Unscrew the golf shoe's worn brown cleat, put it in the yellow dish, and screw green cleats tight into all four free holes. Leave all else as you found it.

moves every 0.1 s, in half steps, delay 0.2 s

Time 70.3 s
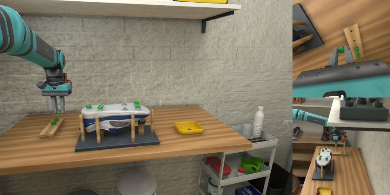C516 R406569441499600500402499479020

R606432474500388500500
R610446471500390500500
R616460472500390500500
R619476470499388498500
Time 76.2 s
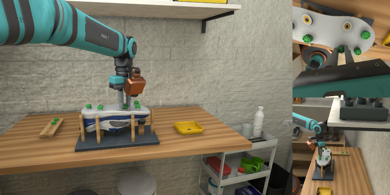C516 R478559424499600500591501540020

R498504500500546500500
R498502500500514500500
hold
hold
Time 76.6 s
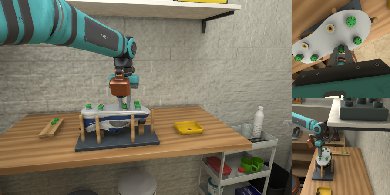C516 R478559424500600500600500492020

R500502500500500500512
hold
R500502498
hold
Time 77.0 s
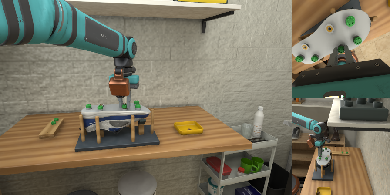C516 R478560424500600500600500491032

R498496496500492498500
R498496498500454500500
R498496498500410500500
R500498498500376500500
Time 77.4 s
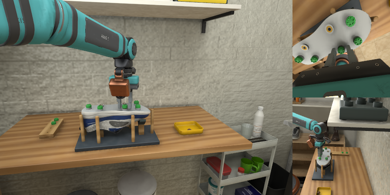C516 R478560424500600500600500492032

R500498498500366500500
R499498497500364500500
R498496499500364500500
R499496499501364499500
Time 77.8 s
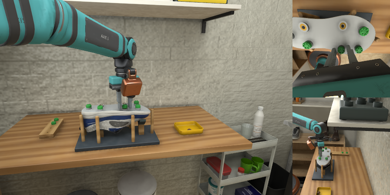C516 R478560424500600499579500561032

R499496498502364499500
R499498498500364500500
R500496498500364500500
R500498498500364500500
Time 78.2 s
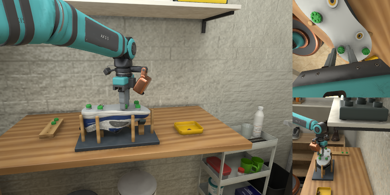C516 R478560424500600500507500600032

R499496498502364500500
R499496497500364500500
R498496499500364500500
R499498498500364500500
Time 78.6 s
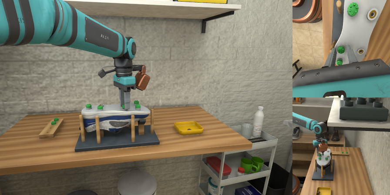C516 R478560424500600500431500572032

R499498498501364502500
R499498498501364502500
R500496498500364500500
R500496498500364500500
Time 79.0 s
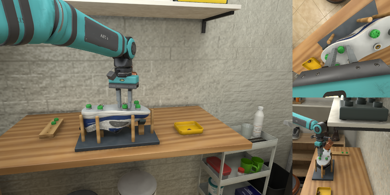C516 R478560424500600500400500508032

R499496497500364500500
R499498497500364500500
R499498499500364500500
R499498498500364500500
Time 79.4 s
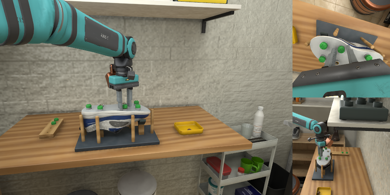C516 R478559424500600500435500424032

R499496498500364500500
R500496498500364500500
R500496498500362500500
R499498498500362500500
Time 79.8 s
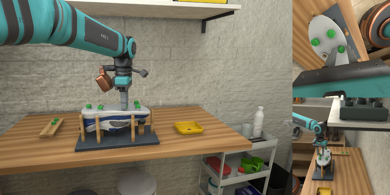C516 R478559424500600500513500401032

R498498499500372500500
R498498499500410500500
hold
hold
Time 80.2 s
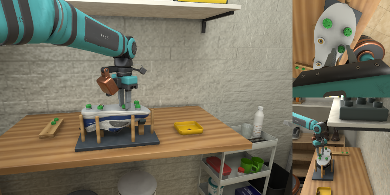C516 R478559424500600500576501435032

R499498498499500498468
hold
hold
R499498498500500500500
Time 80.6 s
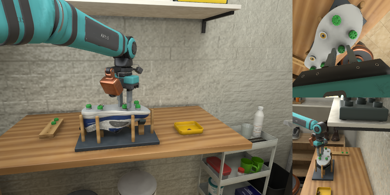C516 R478559424500600500587500451021

R499498498500508500500
R499498498500546500500
R499498498500590500500
R499498498500624500500
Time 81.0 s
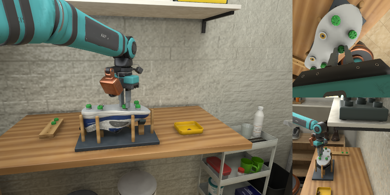C516 R478559424500600500586500448020

R499498499500634500500
R498498499500636500500
R498498499500636500500
R498498498502636500500
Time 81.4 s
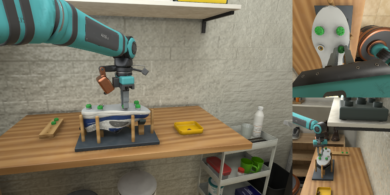C516 R478559424500600499520499402020

R498498498502636500500
R498498498502636500500
R497498499500636500500
R499498498500636500500
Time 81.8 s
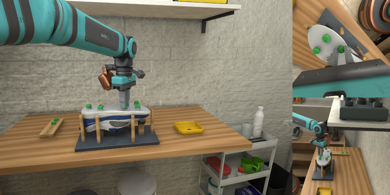C516 R478559424500600500449500414020

R499498499501636499500
R498498499501636498500
R498498499501636498500
R498498500500636500500
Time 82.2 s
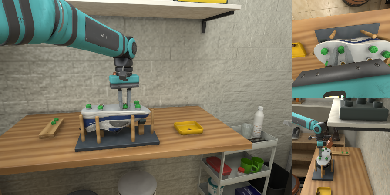C516 R478559424500600500400500490020

R498498498500636500500
R499498498502636499500
R499498498502636499500
R499498499500636500500
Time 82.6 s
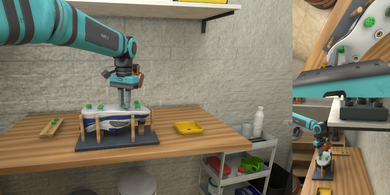C516 R478560424500600500426500567020

R498498499500636500500
R498498499500636500500
R500498500500636500500
R500498498500636500500
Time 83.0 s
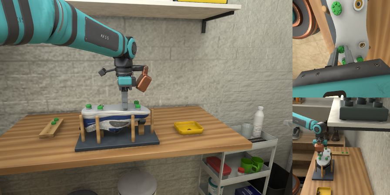C516 R478560424500600500490500600020

R500498498500638500500
R499498498500638500500
R499498498500636500500
R498498499500636500500
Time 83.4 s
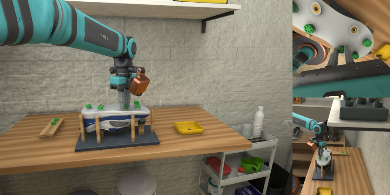C516 R478560424500600500575500566020

R499498497500628500500
R499498497500590500500
hold
R498498498500512500500
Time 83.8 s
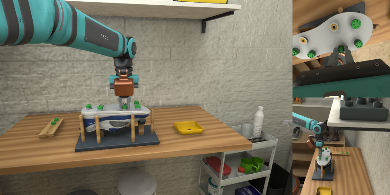C516 R478560424500600500600500496020

hold
hold
R500498498500500500512
hold
hold
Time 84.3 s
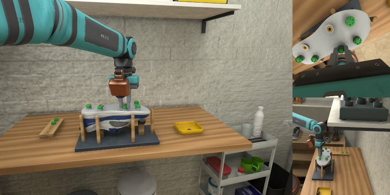C516 R478560424500600500600500491020

R498498498
R498498498500492500500
R498498498500454500500
R500498498500410500500
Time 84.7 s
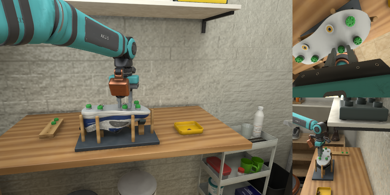C516 R478560424500600500600500492032

R500498498500376500500
R500498498500366500500
R499496497500364500500
R498496499500364500500
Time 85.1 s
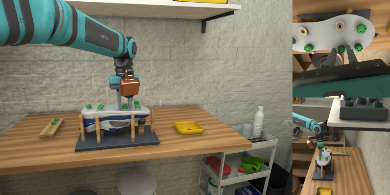C516 R478560424500600500585500553032

R499496499501364499500
R499498498502364499500
R499498498502364499500
R500498498500364500500
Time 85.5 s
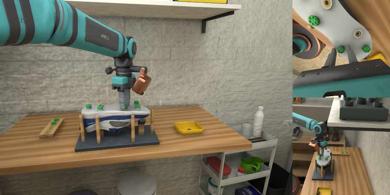C516 R478560424500600500518500598032

R500498498500364500500
R499498498500364500500
R499498497500364500500
R498498499500364500500
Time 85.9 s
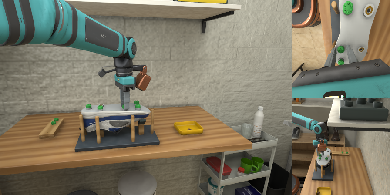C516 R478560424500600500448500585032

R499498498500364500500
R499498498501364502500
R499496496501364502500
R500496498500364500500
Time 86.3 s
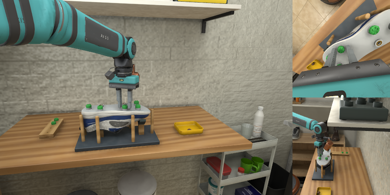C516 R478560424500600500400500508032

R500498498500364500500
R499498497500362500500
R499498497500364500500
R499496499500364500500
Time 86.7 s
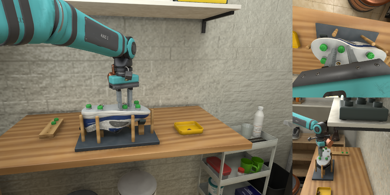C516 R478560424500600500421500439032

R499498498500364500500
R499498498500364500500
R500498498500364500500
R500498498500364500500
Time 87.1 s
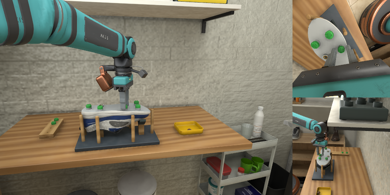C516 R478560424500600500492500400032

R500498500500364500500
R498498499500372500500
R498496499500410500500
R499498498500454500500
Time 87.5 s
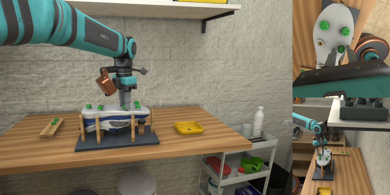C516 R478560424500600500569500427032

R499498498
R499498498499498498468
hold
hold
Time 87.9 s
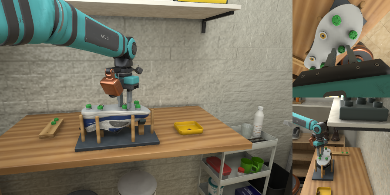C516 R478560424500600500587500451032

hold
R499498498500508500500
R499498498500548500500
R499498498500592500500
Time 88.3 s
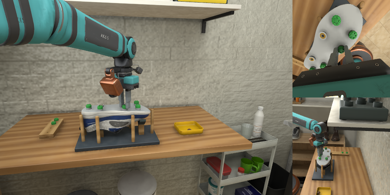C516 R478560424500600500587500451020

R499498498500624500500
R499498499500634500500
R498498499502636501500
R498498499502636501500
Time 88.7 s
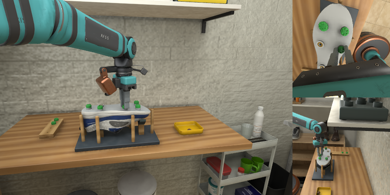C516 R478560424500600499540499408020

R498498498502636500500
R498498498502636500500
R498498498502636500500
R497498499500636500500
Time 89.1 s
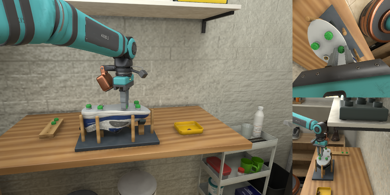C516 R478560424500600500458500409020

R499498498500636500500
R498498499501636498500
R498498499501636498500
R498498499501636498500
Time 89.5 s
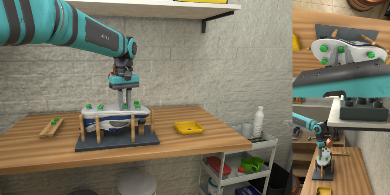C516 R478560424500600500405500470020

R498498500500636500500
R500498500500636500500
R499498498502636499500
R499498498501636497500
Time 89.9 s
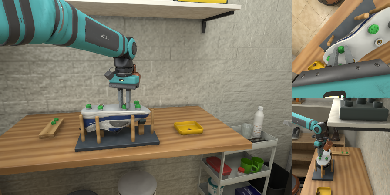C516 R478560424499600500414500551020

R499498499501636499500
R498498499500636500500
R498498499500636500500
R500498498500636500500
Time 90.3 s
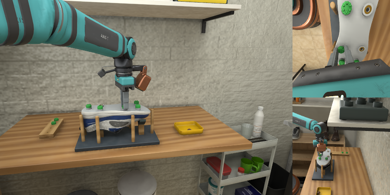C516 R478560424500600500470500595020

R500498498500636500500
R500498498500636500500
R499498498500636500500
R499498498500636500500
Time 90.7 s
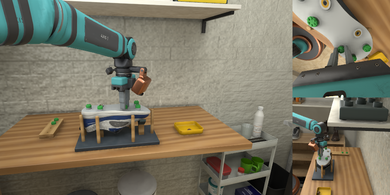C516 R478560424500600500559500581020

R499498499500638500500
R498498499500630500500
R499498497500590500500
R498498498500544500500
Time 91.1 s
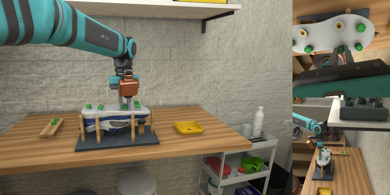C516 R478560424500600500598500520020

R498498498500512500500
hold
hold
R498498498500500500512
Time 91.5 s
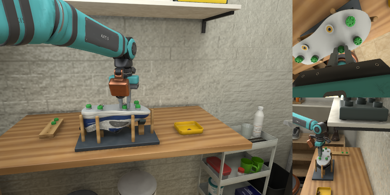C516 R478560424500600500600500491020

hold
hold
R500498498
R500498498500494500500
R500498498500460500500
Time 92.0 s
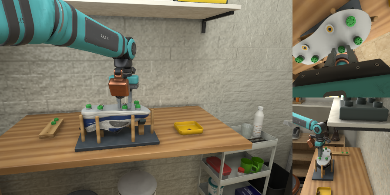C516 R478560424500600500600500491032

R500498498500422500500
R500496498500394500500
R498496498500386500500
R499496498500384500500
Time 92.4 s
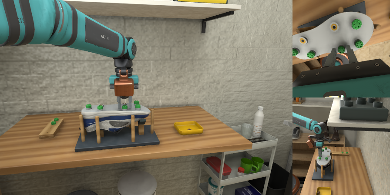C516 R478560424500600500598500519032

R499498497500384500500
R500498497500384500500
R499498499500384500500
R499498498502384499500
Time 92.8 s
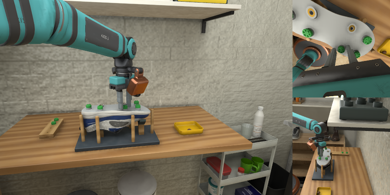C516 R478560424500600499554501584032

R497498499502392499500
R499498496502424500500
R498496498
hold
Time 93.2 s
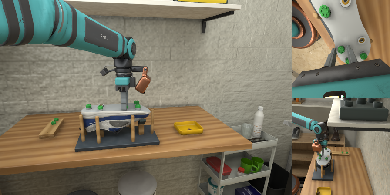C516 R478560424500600500493500600032

R498496500500500500468
R500498498
hold
hold
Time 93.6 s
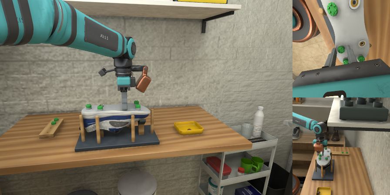C516 R478560424500600500488500599022

R500498498500508500500
R500498498500546500500
R500500498500590500500
R500500498500622500500
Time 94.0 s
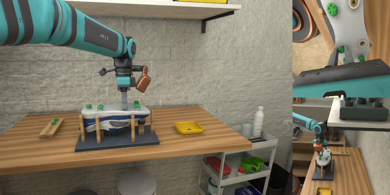C516 R478560424500600500496500600020

R500500498500634500500
R499500498500636500500
R499500498500636500500
R500500497500636500500
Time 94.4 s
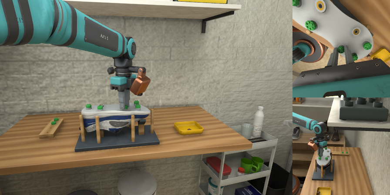C516 R478560424500600500567500574020

R500500497500630500500
R499500497500602500500
R498500498500568500500
R498498498500536500500
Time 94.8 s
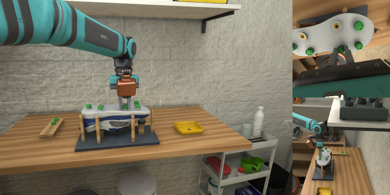C516 R478560424500600500600500506021

hold
hold
R498498498500502500500
hold
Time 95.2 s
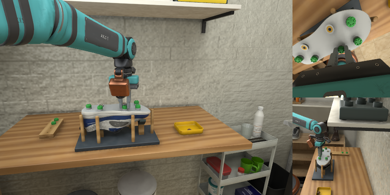C516 R478560424500600500600500491020

R498498498500502500512
hold
hold
hold
R500494498
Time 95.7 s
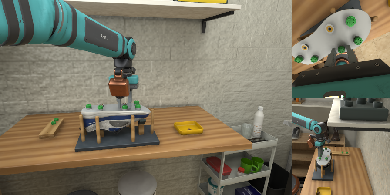C516 R478560424500600500600500491032

R500478498500496500500
R496460498500490500500
R476446506500474500500
R451446516500456500500
R415460529500434500500
